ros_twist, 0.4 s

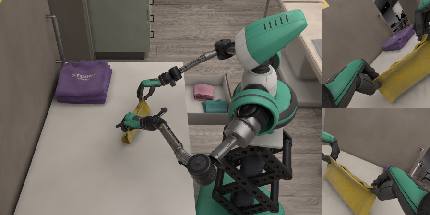R 595 -57 905, 34 42 -84, 87 20 45, 0, tips 16 38 125, 22 52 126, 3 49 126, -12 46 122, -28 48 109. L 597 158 904, 43 -11 -90, -87 23 -44, 0, tips 16 -35 124, 22 -48 125, 4 -49 126, -12 -47 122, -28 -87 110. Base. Camera 134 1310 2139, 19 -72 -67, -97 -26 1

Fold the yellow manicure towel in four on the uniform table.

right_twist: {linear: {x: -0.059, y: 0.001, z: -0.062}, angular: {x: -0.05, y: -0.18, z: -0.06}}
right_gripper: {position: 0.000}
right_thumb: {thumb_x: 0.000, thumb_y: 0.000, thumb_z: 0.000}
right_index: {index_x: 0.000, index_y: 0.000, index_z: 0.000}
right_middle: {middle_x: 0.000, middle_y: 0.000, middle_z: 0.000}
right_ring: {ring_x: 0.000, ring_y: 0.000, ring_z: 0.000}
right_little: {little_x: 0.000, little_y: 0.000, little_z: 0.000}
left_twist: {linear: {x: -0.059, y: 0.001, z: -0.064}, angular: {x: -0.04, y: -0.16, z: 0.00}}
left_gripper: {position: 0.000}
left_thumb: {thumb_x: 0.000, thumb_y: 0.000, thumb_z: 0.000}
left_index: {index_x: 0.000, index_y: 0.000, index_z: 0.000}
left_middle: {middle_x: 0.000, middle_y: 0.000, middle_z: 0.000}
left_ring: {ring_x: 0.000, ring_y: 0.000, ring_z: 0.000}
left_little: {little_x: 0.000, little_y: 0.000, little_z: 0.000}
cmd_vel: {linear: {x: 0.000, y: 0.000}, angular: {z: 0.000}}
